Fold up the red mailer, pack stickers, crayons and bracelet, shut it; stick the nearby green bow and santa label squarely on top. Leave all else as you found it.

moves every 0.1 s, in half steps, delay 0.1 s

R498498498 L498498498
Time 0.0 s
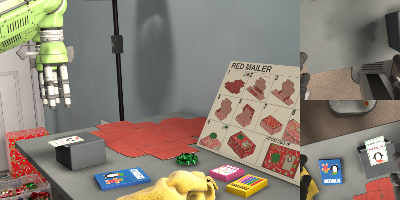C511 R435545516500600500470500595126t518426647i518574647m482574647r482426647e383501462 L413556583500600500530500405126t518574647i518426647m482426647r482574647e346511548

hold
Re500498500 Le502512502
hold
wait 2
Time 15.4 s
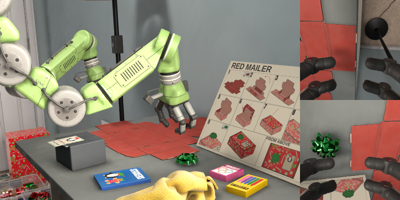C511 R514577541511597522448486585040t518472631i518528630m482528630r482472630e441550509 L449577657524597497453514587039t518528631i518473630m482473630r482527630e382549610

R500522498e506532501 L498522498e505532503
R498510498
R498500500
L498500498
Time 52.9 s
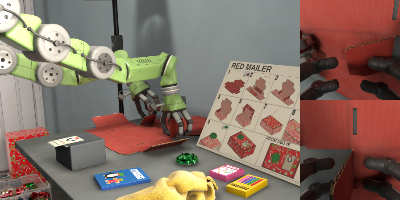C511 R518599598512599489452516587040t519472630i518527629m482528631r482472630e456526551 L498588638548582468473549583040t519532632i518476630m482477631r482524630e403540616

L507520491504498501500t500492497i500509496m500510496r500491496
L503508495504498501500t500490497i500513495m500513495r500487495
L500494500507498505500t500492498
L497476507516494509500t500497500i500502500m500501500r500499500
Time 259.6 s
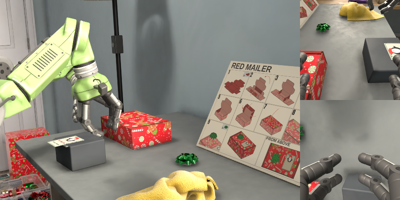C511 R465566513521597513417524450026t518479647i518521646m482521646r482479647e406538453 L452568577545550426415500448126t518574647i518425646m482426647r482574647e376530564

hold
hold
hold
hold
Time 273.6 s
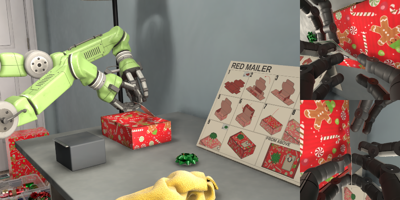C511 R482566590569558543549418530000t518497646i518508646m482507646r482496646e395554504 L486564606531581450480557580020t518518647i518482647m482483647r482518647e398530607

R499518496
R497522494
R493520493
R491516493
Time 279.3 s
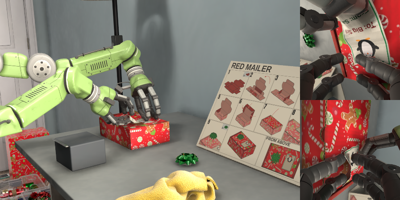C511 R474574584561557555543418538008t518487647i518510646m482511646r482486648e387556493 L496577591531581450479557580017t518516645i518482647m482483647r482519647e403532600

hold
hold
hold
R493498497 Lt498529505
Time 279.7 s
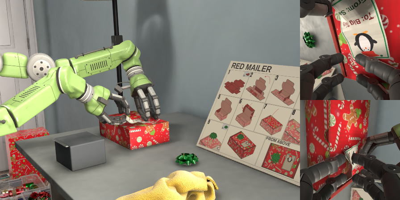C511 R471573583563557553544418536008t518487647i518510646m482511646r482487648e385556491 L496577591531581450479557580016t519515645i518482647m482483647r482518647e403532600

R497500505t500495501i500507501m500506501r500494500 Lt498529505
R499502508t500493501i500509501m500508501r500492500
R500502510t500494500
R499502508m500504500r500496500 Lt500528505
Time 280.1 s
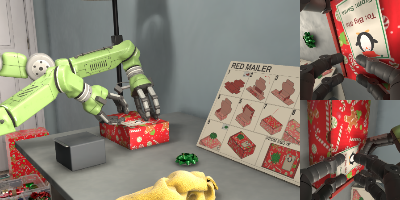C511 R470573583563557552544418536016t518484647i518515646m482515647r482485647e385556491 L496576591531581450479557580017t517516645i518482647m482483647r482518647e403532600

R499500508
hold
hold
hold
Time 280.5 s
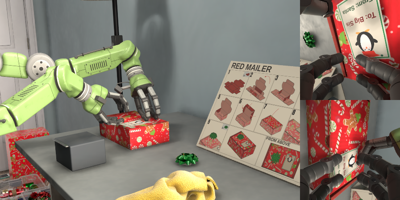C511 R469573584563557552544418536023t518481646i518519647m482519647r482481647e386556492 L496577591531581450479557580017t518515645i518482647m482483647r482518647e403533600

R500502500 Lt500528506
R500500500t500498500i500502500m500502500r500498500 L496524499
R501492492497500505500 L492510503
R501486484492500510500 L482494511502498502500
R506490489482500523500 L454490537509490505500
R511496502472500535500 L425494558513482506500t501522503
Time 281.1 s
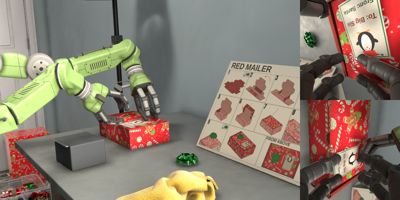C511 R470572582561561551547420538026t518479646i518521647m482521647r482479647e386555492 L495575592531581451479557580022t518521648i518482647m482483647r482518647e402533600

R516498509467500542500 L409498571516480507500t501515502
R518500511465500543500 L409500573514480508500t501508501
R522502510463502543500 L420502567514482508500t501502500
R522502508463502543500 L434506552512486508500t501497499e456522504
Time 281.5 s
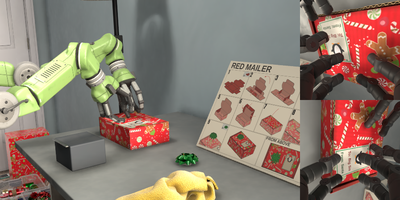C511 R472572583544581537563442551027t518479646i518521647m482521647r482479647e399546507 L481573603533586462467549581036t518535650i518482647m482483647r482518647e389540600

R521504506465500545500 L458512530507492505500t500493499e478522500
R519506507467500542500e587428578 L480518512t500491498e490518500
R517510505470500536500e551466546 L492522499t500489498e496510499
R513512504477500528500 L495526497500500502500t500491498
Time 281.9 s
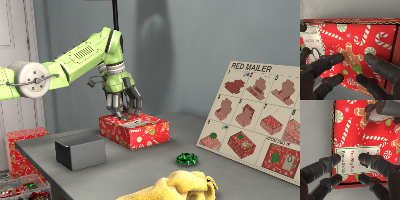C511 R476574584513599511577483562027t518479646i518521647m482521647r482479647e416531524 L470575613534589471458542581029t519527649i518482647m482483647r482518647e383544600

R507516503487500517500e536466530 L495520495t500494499e498508498
R502518500
R498518498500502500500
R498512498502506500500 Lt500504502
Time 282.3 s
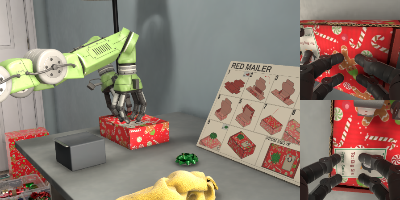C511 R478577585500600500578500563027t518479646i518521647m482521647r482479647e424525531 L469577613533590471458541581015t519514645i518482647m482483647r482518647e382545600

R498504502502508500500 Lt500505503
R497504505500510500500 Lt500506503
R497504505500510500500 Lt500507503
R497506505500512500500m500501500 Lt500508503
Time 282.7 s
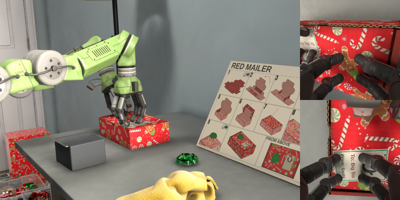C511 R477579585500600500581500559026t518479646i518521647m482521646r482479647e424525531 L469577613533590471458541581015t518513645i518482647m482483647r482518647e382545600

R497506505500512500500i500501500 Lt500509503
R495506505500512500500
R496506503 Lt500510504
Ri500503501 Lt500510504
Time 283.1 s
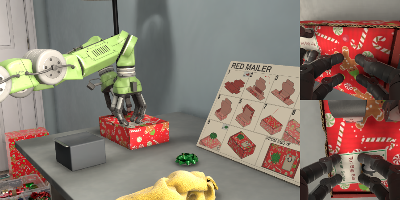C511 R477579586500600500585500552025t518479646i518520646m482520646r482479647e423525531 L469577612533590471458541581016t518514645i518482647m482483647r482518647e382545600

L500510498t500511504
Rm500502501
Lt500512504
R497510494502490500500i500504501
R495512493504480497500 Lt500513503
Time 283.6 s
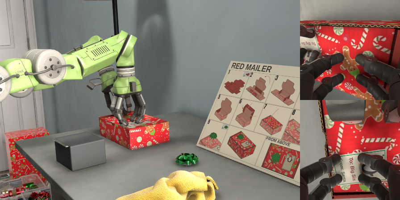C511 R477579587501600500586499550025t518479646i518520646m482521646r482479647e423525531 L469577612533590471458541581017t519515646i518482647m482483647r482518647e382544600

R494514491502480498500
R499514494500488500500i500502501m500502501
R506514501m500502502r500498501
R514514508i500500501 Lt500513504
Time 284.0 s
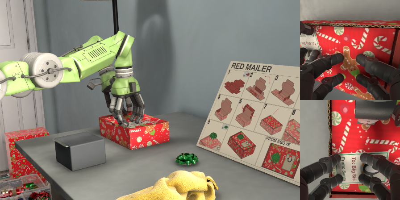C511 R476579586503600503580496559029t518479646i518524647m482521646r482480646e422527530 L469577612533590471458542581017t519516646i518482647m482483647r482518647e383544600

R520514513i500501501r500499501
R523514516i500501501
R525514516r500503500
R523514516m500506501
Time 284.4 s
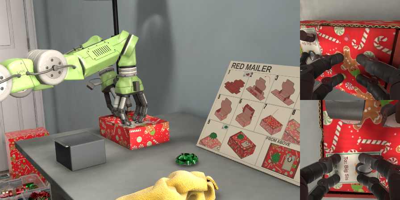C511 R480579588502600502580497560026t518479646i518520646m482518646r482475647e425525533 L469577612533590471458542581018t518516646i518482647m482483647r482518647e383545600

R521514515r500505500
R514514512m500507502r500505501
R506514501i500504501m500507502r500506501
R497514492i500505502
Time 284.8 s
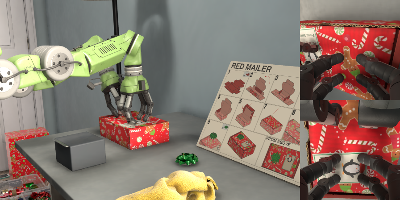C511 R483579591502600502580497560025t518479646i518519646m482520646r482476646e429523536 L469577612533590471458542581018t518516646i518482647m482483647r482518647e383545600

R489516486i500504501r500506500 Lt500513504
R484516478r500505500
R479518473
R479518471i500498500m500498501 Lt499514504
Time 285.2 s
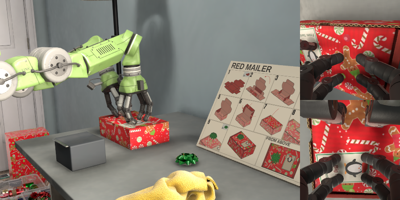C511 R482579590503600503580496560031t518479646i518525648m482527647r482482647e426525534 L469577612533590470458542581017t519516646i518482647m482483647r482518647e383544600

R477518472i500497499m500495500r500499500
R479518473i500497499m500491499r500497500 Lt499515504
R485518482497500505500m500489499r500496500
R492516491m500487498r500496500
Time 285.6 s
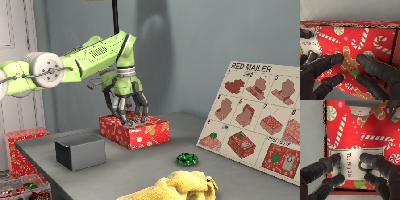C511 R479579586504600503580494560029t518479646i518523647m482531648r482483647e422527529 L469577612533590470458542581017t518516646i518482647m482483647r482518647e383544600

Ri500499500m500487499r500495501
Rm500487499
Rm500491499r500495501
Rt500499501
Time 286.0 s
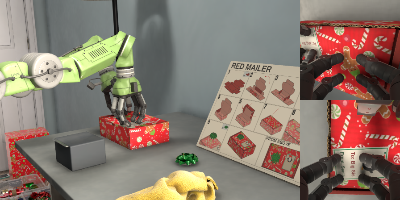C511 R478579584504600503580495560027t518479646i518522647m482519647r482481646e422527529 L469577612533590471458542581018t518516646i518482647m482483647r482518647e383544600

R497512496m500498499r500494501 L498510500
R497500496i500498500m500503500 L498498500t500515504
R497486492m500505501 L494482501
R492458479m500506501 L479458506
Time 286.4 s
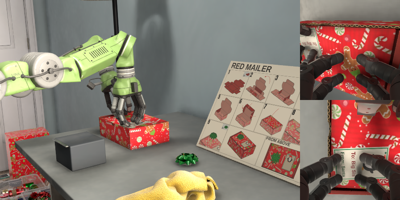C511 R478579584503600502580496560027t518479647i518522647m482515646r482478646e422527529 L469576612533590470458542581020t518518647i518482647m482483647r482518647e383544600

R493440461500496500500t500498500i500502500m500506501 L465442508t500506501
R515458445500476500500t500492500i500508500m500510500r500495500 L468454505t500493498
R544488436498456500500t500487500i500514500m500514500r500489500e525510481 Lt500489498
R563508432498446500500t500484500i500517500m500517500r500485500 Lt500490498
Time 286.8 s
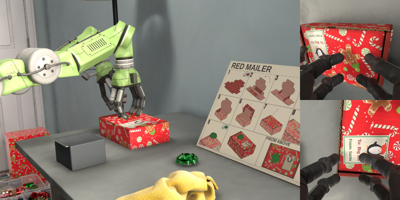C511 R478571577502600503575496566032t518476647i518523647m482523647r482475647e421524525 L465568614533590471458542581030t518528649i518482647m482483647r482518647e380541600

R568512433498442500500t500483500i500518500m500518500r500483500 L504502499
R564510434498442500500t500483500i500518500m500518500r500482500 Lt500497499
R557510433498442498500t500485500i500516500m500516500r500484500
R553512430498442498500
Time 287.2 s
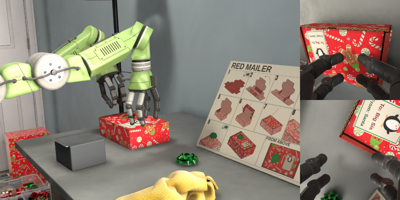C511 R492573564500600502543498590074t518455647i518544647m482544647r482456647e428527521 L465568614533590471458542581020t518519647i518482647m482483647r482518647e380542600

R548516427498442498500
R546518425498442498500
R542520424498442498500i500501500
R539522422498442500500
